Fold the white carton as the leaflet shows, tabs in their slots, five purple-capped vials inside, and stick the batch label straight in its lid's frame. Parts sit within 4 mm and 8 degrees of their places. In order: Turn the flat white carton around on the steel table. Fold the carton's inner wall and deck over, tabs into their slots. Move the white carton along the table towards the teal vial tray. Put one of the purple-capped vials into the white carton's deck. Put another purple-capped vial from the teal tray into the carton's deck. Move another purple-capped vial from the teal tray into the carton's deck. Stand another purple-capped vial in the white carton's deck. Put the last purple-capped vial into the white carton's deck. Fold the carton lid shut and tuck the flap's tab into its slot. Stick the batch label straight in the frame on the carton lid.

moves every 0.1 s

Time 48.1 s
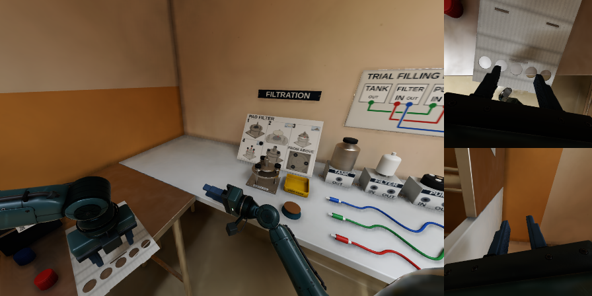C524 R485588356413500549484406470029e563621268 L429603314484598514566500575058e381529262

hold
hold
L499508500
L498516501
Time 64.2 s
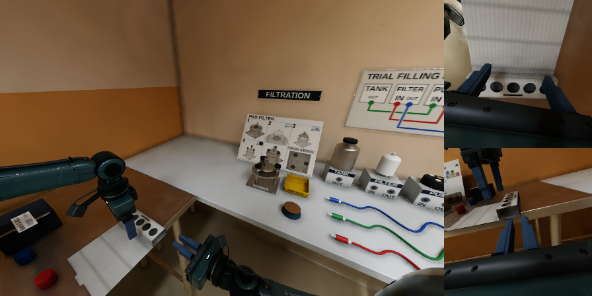C524 R466612327414500551551500586014e584612276 L425602333494600498427496568085e389531271

L504490506498538509500
L504495507498542510500e513492510
L504497508498543511500
R500500500 L505497509497543511500
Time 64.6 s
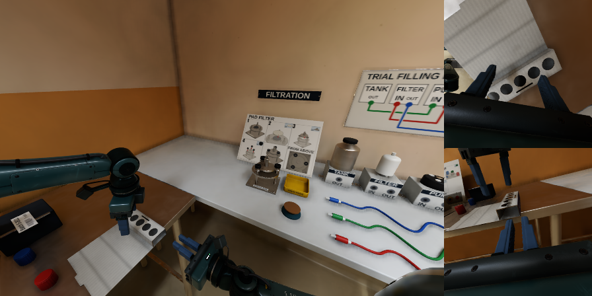C524 R465612327414500551551500586014e584612276 L426600336479598504482492598074e394528275

L506497510497543511500
L507497510497541510500e509494505
L507497510497538509500e508494504
L507498508498529506500e505497503
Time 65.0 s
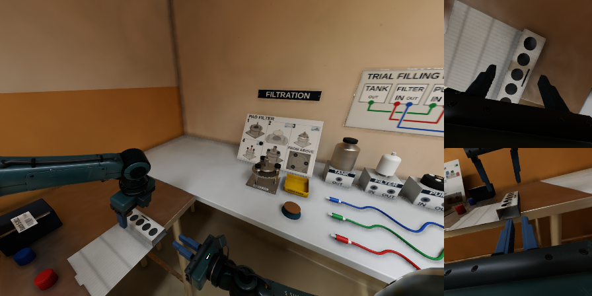C524 R465612327414500551551500586014e584612276 L430599340471594515541498591074e398526278

L505499506499518504500e503498502
L503499503499509502500
hold
hold
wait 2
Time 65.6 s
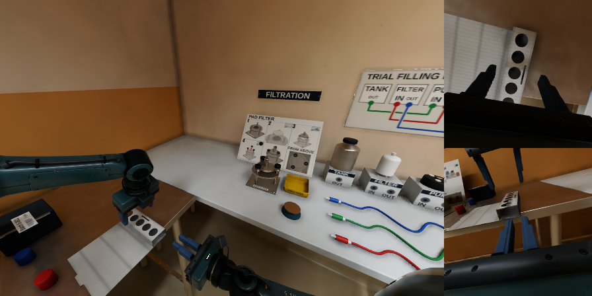C524 R465612327414500551551500586014e584612276 L431599341470594517551500586074e399526278

L500505500500500500497
L500511500
L500518500
L500522499500500500497
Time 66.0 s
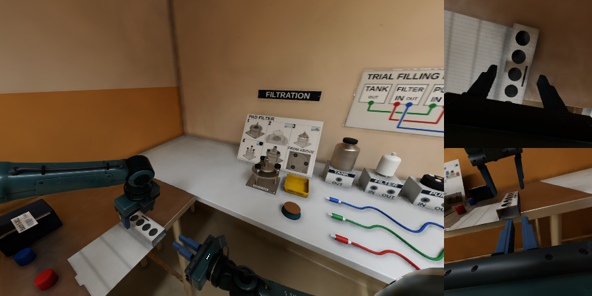C524 R465612327414500551551500586014e584612276 L431604341470594517551501586068e399528279

L500521499
L500518500500500500497
L499513500
L500508500
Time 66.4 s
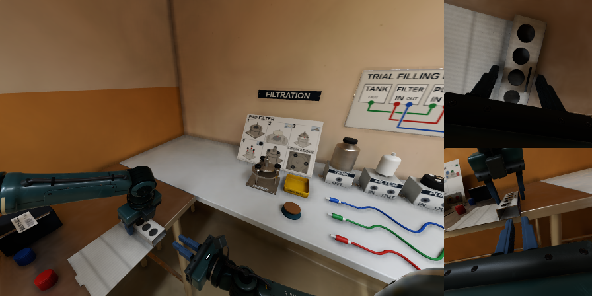C524 R465612327414500551551500586014e584612276 L431611341470594517551501586065e399532280

L500503500
hold
L500500500501500499497
hold
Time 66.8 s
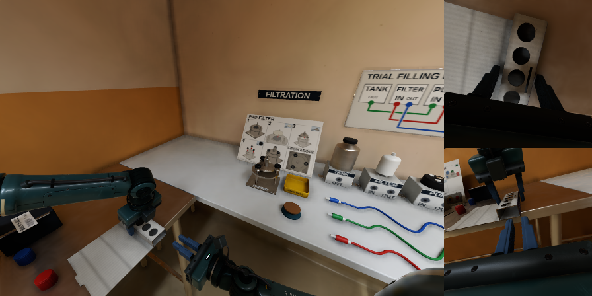C524 R465612327414500551551500586014e584612276 L431612341471594518551500586062e399533280

L500500500500500500497
hold
L500500500500500500497
L500500500500500500500
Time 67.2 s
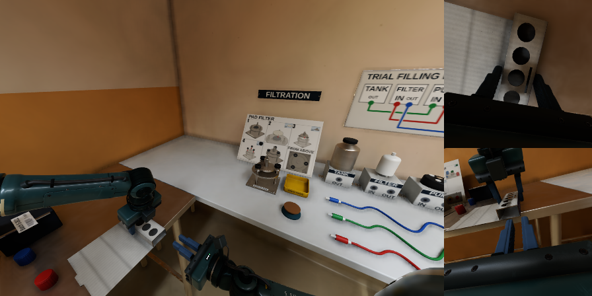C524 R465612327414500551551500586014e584612276 L431612341471594518551500586056e399533280

L500500500500500500497
hold
L500500500500500500497
hold
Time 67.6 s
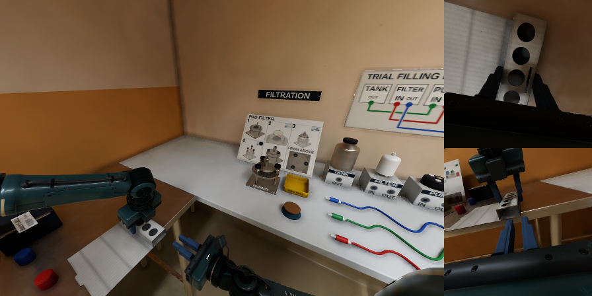C524 R465612327414500551551500586014e584612276 L431612341471594518551500586050e399533280

L500500500500500500497
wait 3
L500499500
L500496500
L500490499
L500484498e500488497
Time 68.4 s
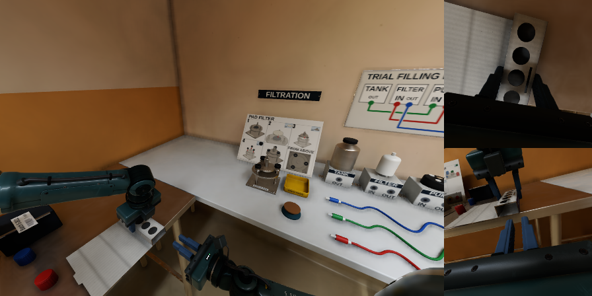C524 R465612327414500551551500586014e584612276 L431609341471594518551500586050e399532280

L501477497
L501471495
L500468491
L499467487
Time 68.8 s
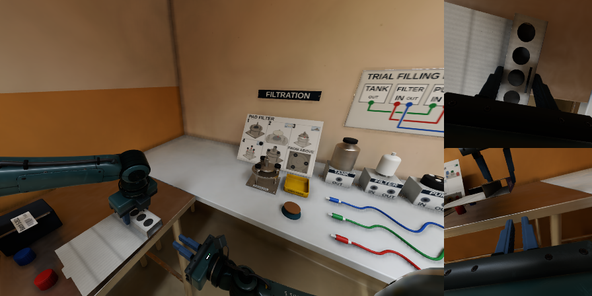C524 R465612327414500551551500586014e584612276 L431596338471594518551499586050e397525277

L497469482
L494471477500499500500
L492472473499498500500e487482479
L492474472e488483478
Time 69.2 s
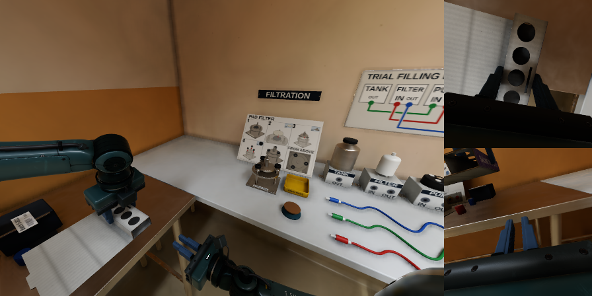C524 R465612327414500551551500586014e584612276 L428583328471594517550500587050e392518269

L493477473500499501500
L493480476500499501500
L495485483500499500500
L497491489
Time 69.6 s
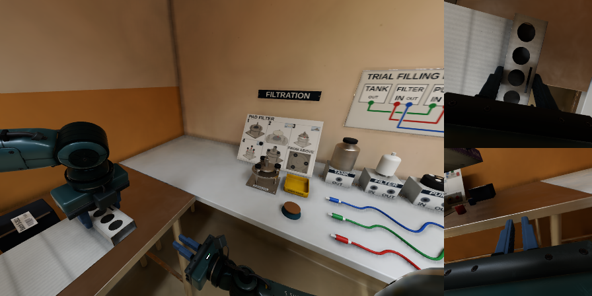C524 R465612327414500551551500586014e584612276 L426575319470594518549499587050e387513260

L499496495
hold
hold
L500500500
B499502500
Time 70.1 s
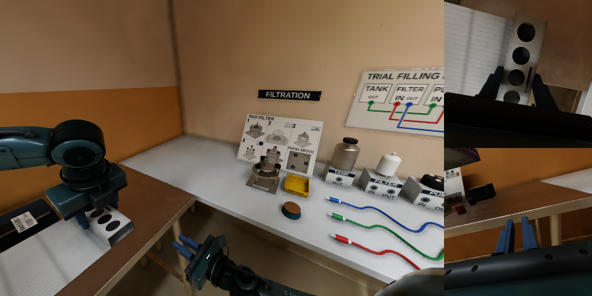C524 R465612327414500551551500586014e584612276 L425575318470594517549500587050e386513259

B496504500
B494507500
B492509500
B489512501
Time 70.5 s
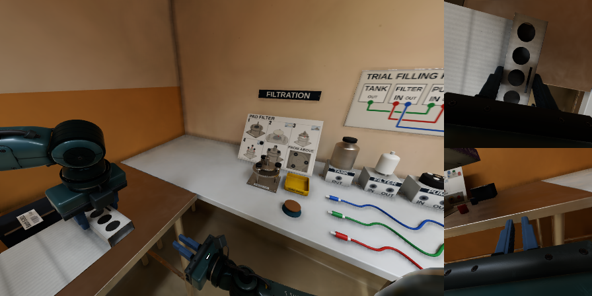C524 R465612327414500551551500586014e584612276 L425575318470594517549500587050e386513259

B487515501
B485518500
B482520500
B480522501
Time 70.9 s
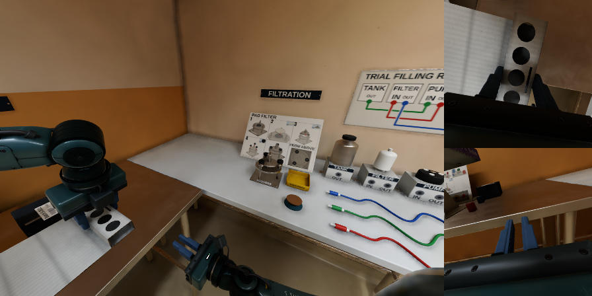C524 R465612327414500551551500586014e584612276 L425575318470594517549500587050e386513259

B478524501
B477527501
B475529501
B473530501
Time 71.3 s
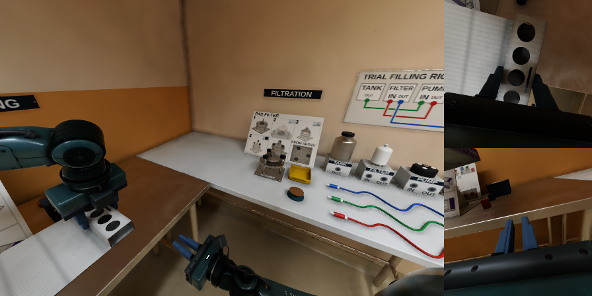C524 R465612327414500551551500586014e584612276 L426575318470594517549500587050e386513259

B471532500
B470534500
B469536501
B468537501
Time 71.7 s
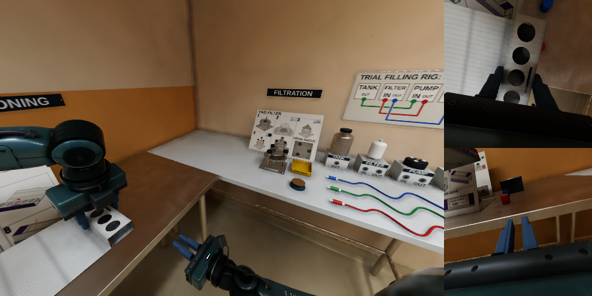C524 R465612327414500551551500586014e584612276 L426575318470594517549500587050e386513259

B467538501
B466539501
B465539501
B465539501
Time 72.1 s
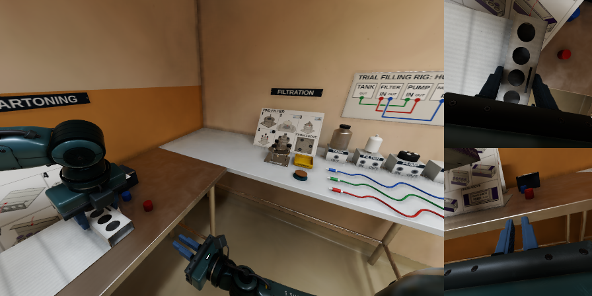C524 R465612327414500551551500586014e584612276 L426575318470594517549500587050e386513259

B465540501
B465540501
B465540501
B465540501
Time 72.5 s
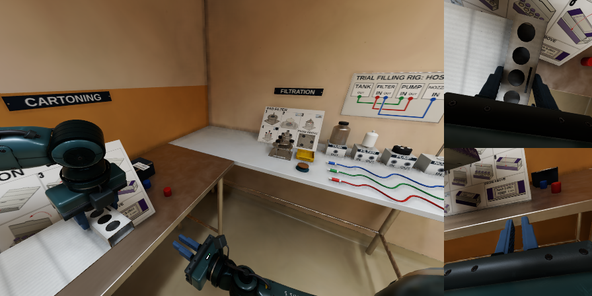C524 R465612327414500552552500586014e584612276 L426575318470594517549500587050e386513259

B465539501
B466538501
B467537501
B469537501
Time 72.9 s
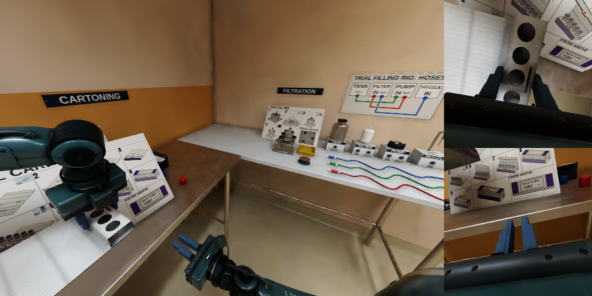C524 R465612327414500552552500586014e584612276 L425575318470594517549500587050e386513259

B469536501
B471533501
B472531501
B473530501
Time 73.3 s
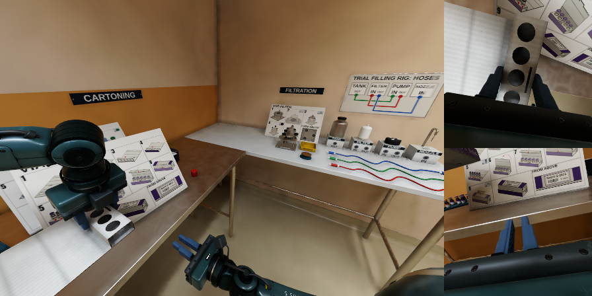C524 R465612327414500552552500586014e584612276 L425575318470594517549500587050e386513259

B475529501
B477527501
B479524501
B481522500
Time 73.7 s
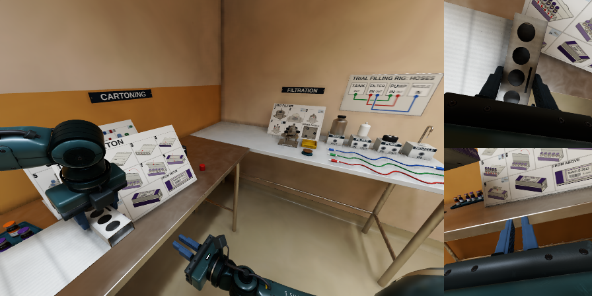C524 R465612327414500552552500586014e584612276 L426575318470594517549500587050e386513259

B483519500
B485517500
B487514501
B490512501
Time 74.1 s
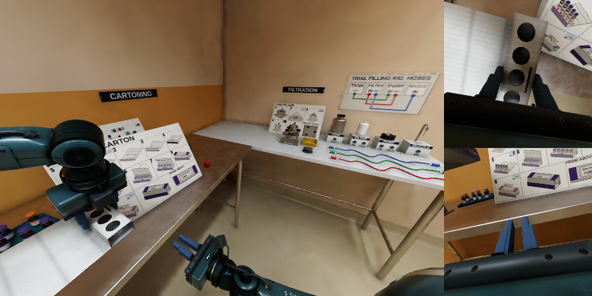C524 R465612327414500552552500586014e584612276 L425575318470594517549500587050e386513259

B492509500
B494506500
B497503500
hold
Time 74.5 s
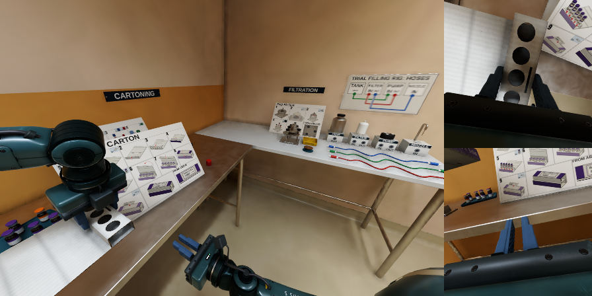C524 R465612327414500552552500586014e584612277 L425574318470594517549500587050e386513259

hold
hold
hold
L498506498
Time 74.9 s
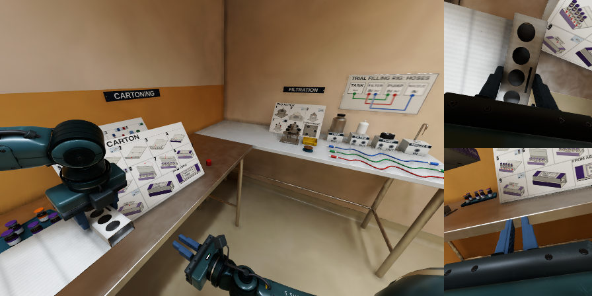C524 R465612327414500551551500586014e584612276 L425575318470594517549500587050e386513259

L496513496
L493522492500499500500
L490528490
L489532489500499500500
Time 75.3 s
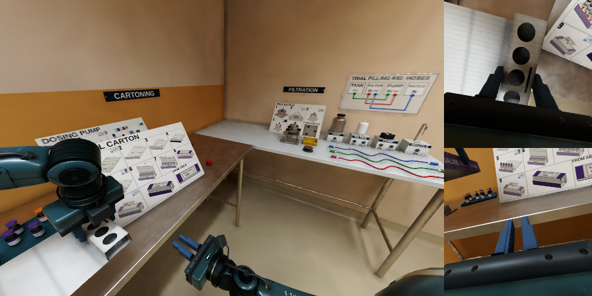C524 R465612327414500551551500586014e584612276 L423583315470594517548500588050e383517258

L490533489499498500500
L493532491e493512498
L494531493e495510499
L496531494
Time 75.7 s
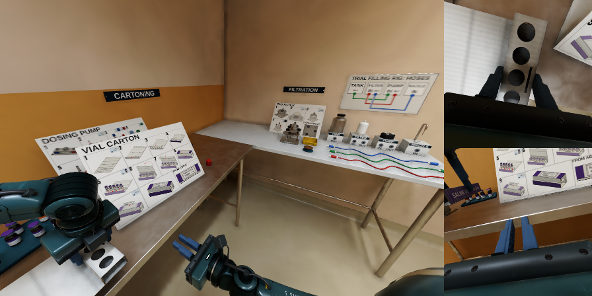C524 R465612327414500551551500586014e584612276 L419597311470594516547500588050e380523257

L497529495
L498526496
L499520497
L500515498
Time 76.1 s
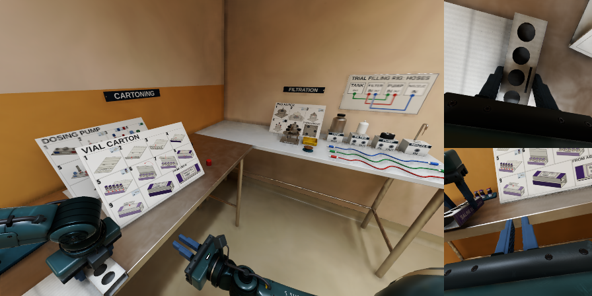C524 R465612327414500551551500586014e584612276 L418609309469594516547500588050e379529259

L500510500
L500506500
L500503500
hold
hold
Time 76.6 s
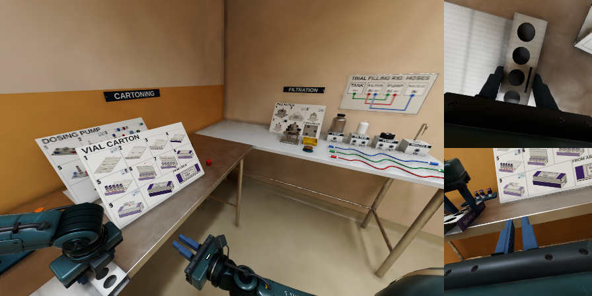C524 R465612327414500551551500586014e584612276 L418611309469594516547500588050e379530259

L500500500
hold
hold
hold
L500500500500500500514
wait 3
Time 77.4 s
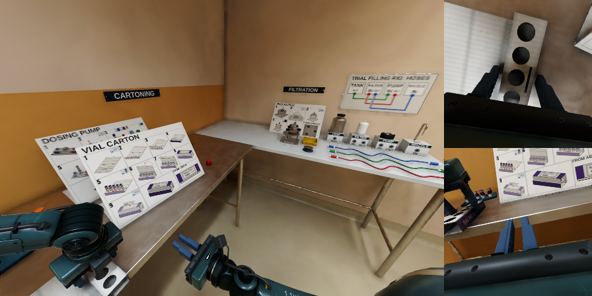C524 R465612327414500551551500586014e584612276 L418611309469594516547500588064e379530259

L500499500
L500495500
L498489501500500499471
L492483503500502499500
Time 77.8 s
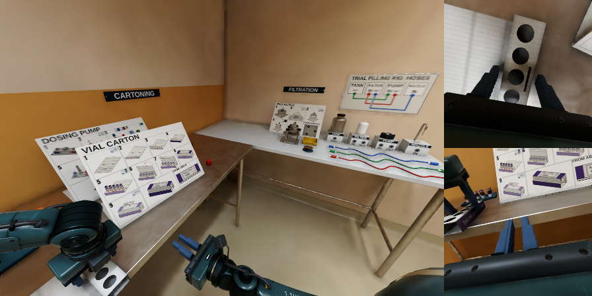C524 R465612327414500551551500586014e584612276 L418609309470594516547500588064e379529258

L482479506501504500500
L469479511501507501500
L458482516501510501500
L450485519501513501500
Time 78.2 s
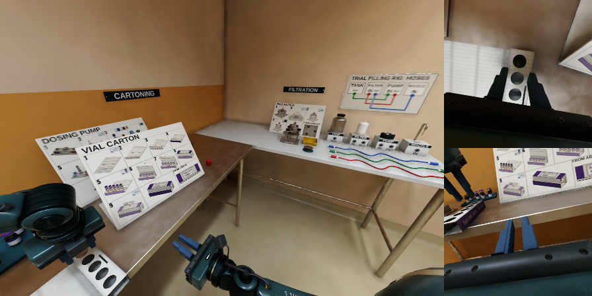C524 R465612327414500551551500586014e584612276 L405601314471594520556499583035e374528248

L446487521502514501500e489503473
L446489521502514502500e492503479
L446490521502514502500e494504484
L445490521502512502500e496504489
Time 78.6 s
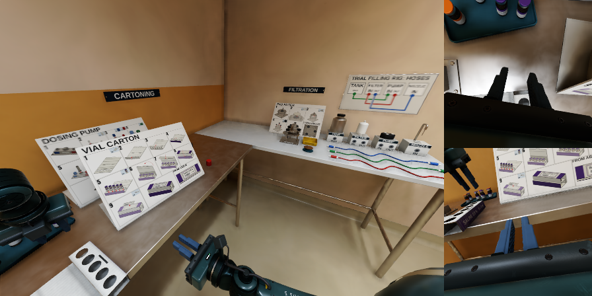C524 R465612327414500551551500586014e584612276 L382596323475593528571498570035e370529239

L445489521502510503500
L449489519501507503500
L457490516501505502500
L470492511
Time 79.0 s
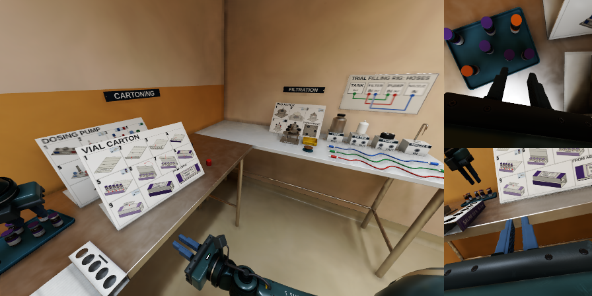C524 R465612327414500551551500586014e584612276 L360591331476592532579499562035e370531239

L482494507500501501500
L493497504
hold
hold
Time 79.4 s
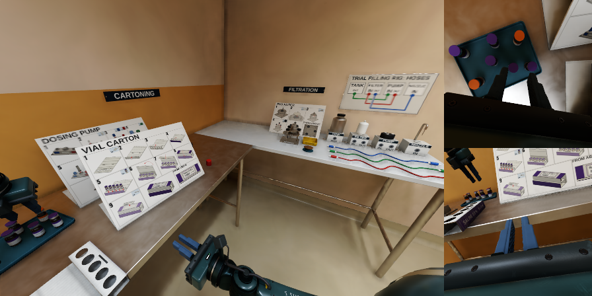C524 R465612327414500551551500586014e584612276 L355590333475591532579500561035e370531241

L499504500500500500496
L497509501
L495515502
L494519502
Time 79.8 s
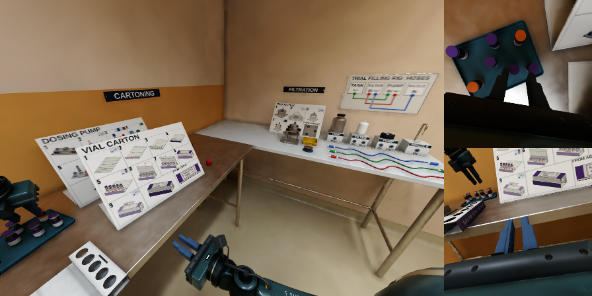C524 R465612327414500551551500586014e584612276 L354593333475591532579500561031e370532241

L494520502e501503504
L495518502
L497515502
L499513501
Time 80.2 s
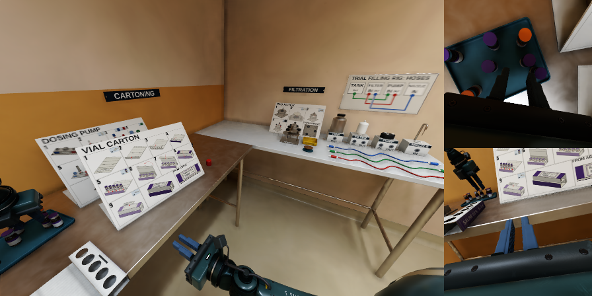C524 R465612327414500551551500586014e584612276 L352601334475591532579500561031e370534243

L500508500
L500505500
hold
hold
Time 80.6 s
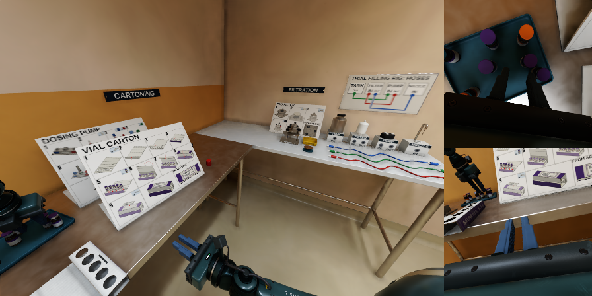C524 R465612327414500551551500586014e584612276 L352604334475591532579500561031e370535244

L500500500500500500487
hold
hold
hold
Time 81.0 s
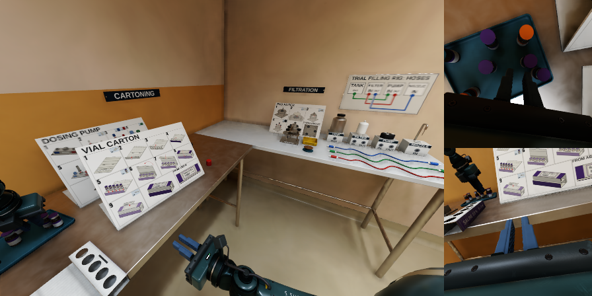C524 R465612327414500551551500586014e584612276 L352604334475591532579500561018e370535244

hold
hold
L500496500
L500491499500500500520
L497487495500499500500
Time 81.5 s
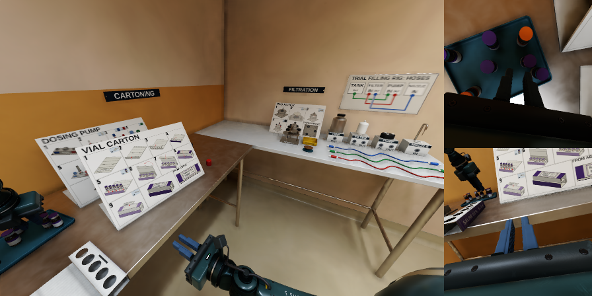C524 R465612327414500551551500586014e584612276 L352602334475591532579500561024e370535243

L492485490500497500500
L487486483500496500500
L484488479500495500500
L485493481500495500500
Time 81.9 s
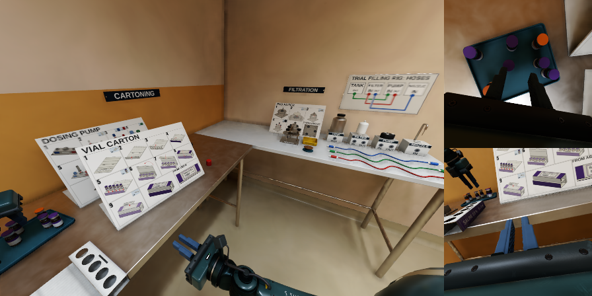C524 R465612327414500551551500586014e584612276 L346596326473591531575500566038e368534237

L490496487500496500500
L494499493
hold
hold
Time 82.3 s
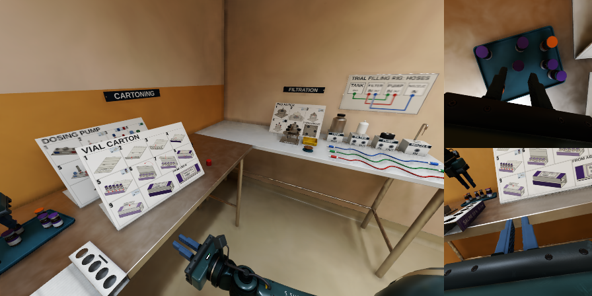C524 R465612327414500551551500586014e584612276 L344595324472591530573500568038e368534234

hold
L498503502
L496507505
L494511507
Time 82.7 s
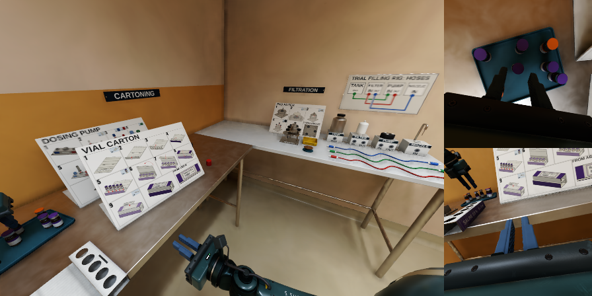C524 R465612327414500551551500586014e584612276 L343597325472591530574500568038e368535235

L493514508
L495514506
L498513503
L499509501e501499503
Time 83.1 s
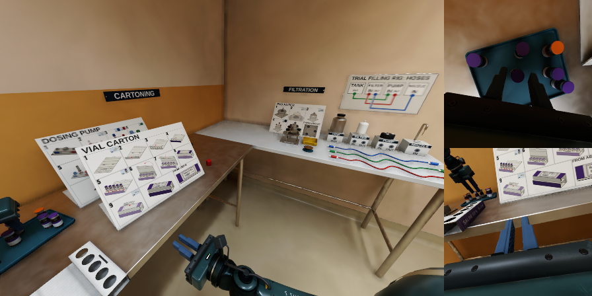C524 R465612327414500551551500586014e584612276 L341603327472591530574500568038e368537238

L500505500
hold
L500501500
hold
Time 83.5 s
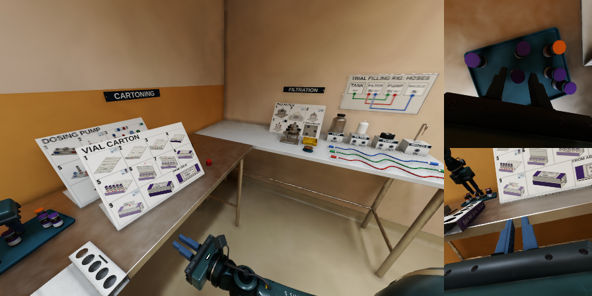C524 R465612327414500551551500586014e584612276 L341604327472591530573500568038e369536239

L500500500500500500480
hold
hold
hold
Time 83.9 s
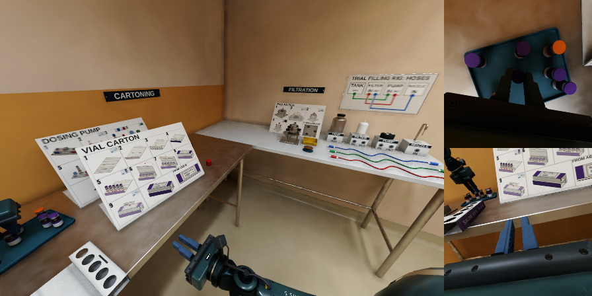C524 R465612327414500551551500586014e584612276 L341604327472591530573500568021e369536239

hold
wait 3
L500494500
L500486500
L502475499
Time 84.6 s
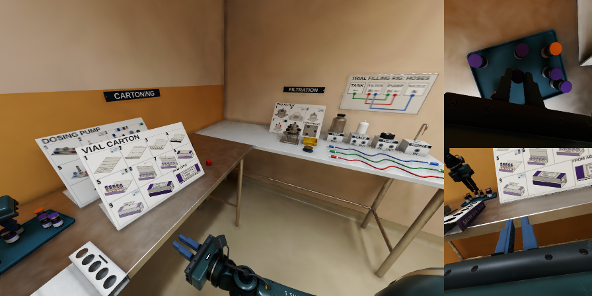C524 R465612327414500551551500586014e584612276 L341600327472591530573500568021e369535238

L505468498
L514470496
L525477493500501500500
L537488489500503500500
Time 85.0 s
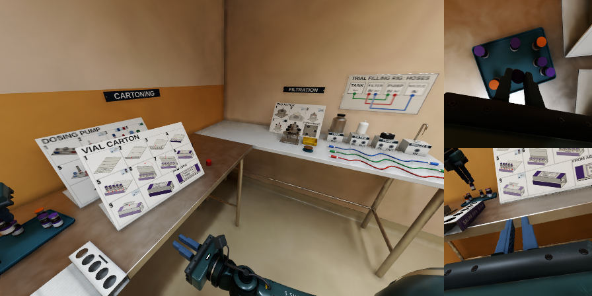C524 R465612327414500551551500586014e584612276 L349588325472591531574500567021e368532234

L546496487500503500500e498496485
L549500486500503500500e499495488
L550500486499503499500
L551501485499503499500
